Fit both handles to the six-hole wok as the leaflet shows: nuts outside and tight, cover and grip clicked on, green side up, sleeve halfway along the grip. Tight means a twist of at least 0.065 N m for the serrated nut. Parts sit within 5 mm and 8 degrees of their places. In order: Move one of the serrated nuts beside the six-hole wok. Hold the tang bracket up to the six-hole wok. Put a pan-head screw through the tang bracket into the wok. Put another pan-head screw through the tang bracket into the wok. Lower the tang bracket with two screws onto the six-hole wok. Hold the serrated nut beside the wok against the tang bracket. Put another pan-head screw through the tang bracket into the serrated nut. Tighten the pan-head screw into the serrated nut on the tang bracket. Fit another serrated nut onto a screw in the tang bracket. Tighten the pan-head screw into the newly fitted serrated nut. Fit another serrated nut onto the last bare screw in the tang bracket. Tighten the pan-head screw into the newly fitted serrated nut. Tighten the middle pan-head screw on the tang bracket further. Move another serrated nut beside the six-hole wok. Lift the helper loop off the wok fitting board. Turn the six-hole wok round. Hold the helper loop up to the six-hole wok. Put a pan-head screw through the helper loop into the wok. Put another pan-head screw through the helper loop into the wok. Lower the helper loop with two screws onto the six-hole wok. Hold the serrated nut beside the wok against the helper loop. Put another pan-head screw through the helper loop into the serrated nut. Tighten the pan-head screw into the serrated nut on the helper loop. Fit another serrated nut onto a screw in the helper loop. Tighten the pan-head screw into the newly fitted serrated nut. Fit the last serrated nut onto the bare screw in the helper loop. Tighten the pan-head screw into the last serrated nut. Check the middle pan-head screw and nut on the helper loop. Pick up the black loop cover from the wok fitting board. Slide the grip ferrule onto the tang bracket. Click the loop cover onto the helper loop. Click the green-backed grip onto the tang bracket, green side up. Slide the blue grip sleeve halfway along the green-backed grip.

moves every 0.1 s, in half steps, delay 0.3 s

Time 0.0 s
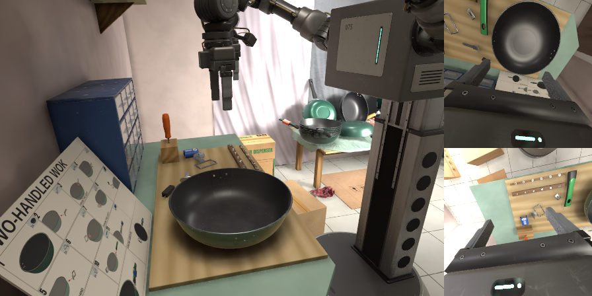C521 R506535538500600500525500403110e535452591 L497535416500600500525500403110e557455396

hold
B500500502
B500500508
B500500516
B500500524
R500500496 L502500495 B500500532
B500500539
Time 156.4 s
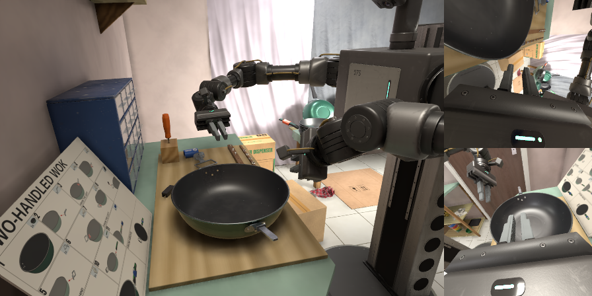C521 R496566448530530409405500468013e522533560 L543577416481560578513423563020e592528311

R469474609500502500500 L486522566488478468500e413472573
R472476606499504498500 L486524566488478468500e418476580
R478480585 L485524567488476468500e422478589
R483486559 L486524564488476470500e432480587
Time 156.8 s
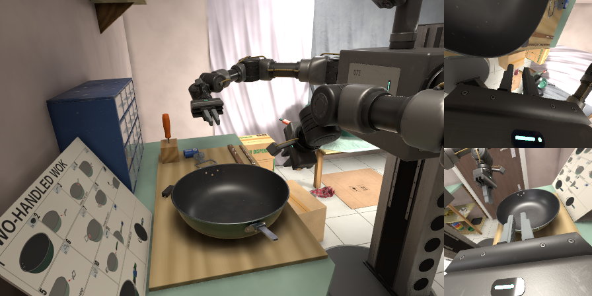C521 R490561470528528408405500470013e529530573 L540580430485570570487428568020e573524324

R491494528500500500500 L485524562487476473500
L485524562487474473500
L486526564486474474500
L485526567486474474500
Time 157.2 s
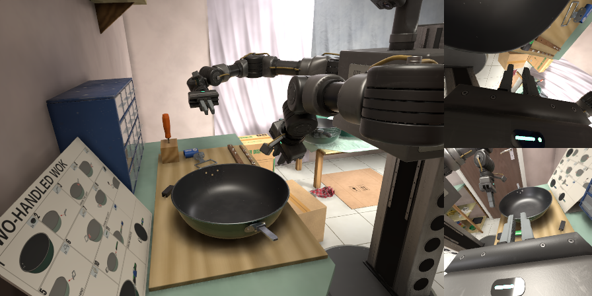C521 R485557488527528408404500472013e534527580 L537585444491578562460440570020e557520341

L484524565485474476500
L486524564485472476500
L485524562483472477500
L486524564483470477500
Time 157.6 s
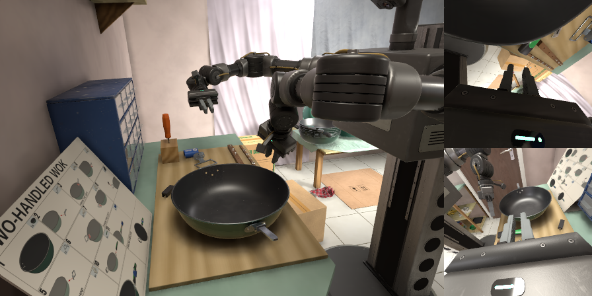C521 R485556489527528408404500472013e534527580 L534590457496585553438457566020e547518361

L486524564484470479500
L486524564482470480500
L485524562483470482500
L485522562483472483500e502502609
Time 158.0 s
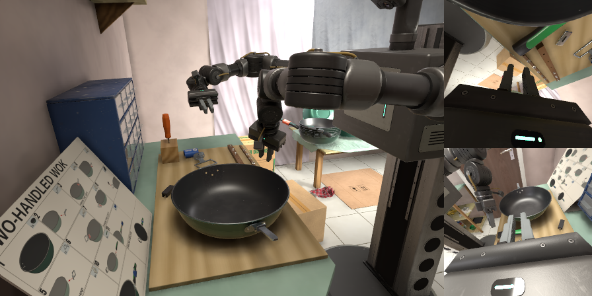C521 R485556489527528408404500472013e534527580 L531595470502591542420476555020e541518382

L488518550485476487500
L493512536490482492500
L495506518494490496500
L498502505
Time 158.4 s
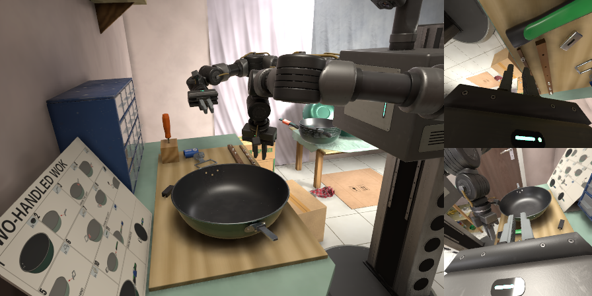C521 R485557489527528408404500472013e534527580 L528600483507595531408494539020e540520403

hold
hold
hold
L499524498
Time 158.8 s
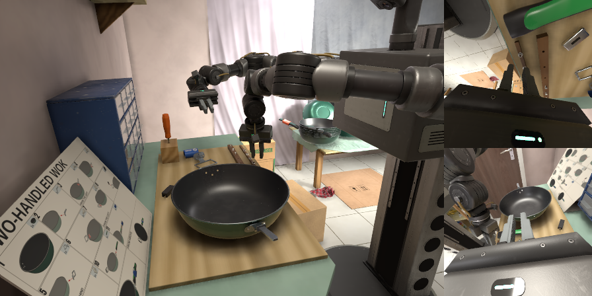C521 R485556489527528408404500472013e534527580 L527602488509596527405500532020e541520413

L496546495
L496548495
L497532497
L500518500
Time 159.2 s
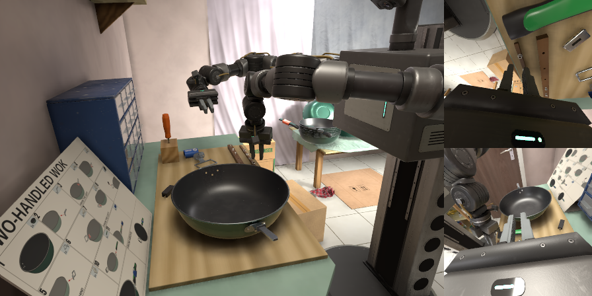C521 R485556490527528408404500472013e534527580 L527603488509596527405500532020e541521413

L503510501
hold
hold
hold
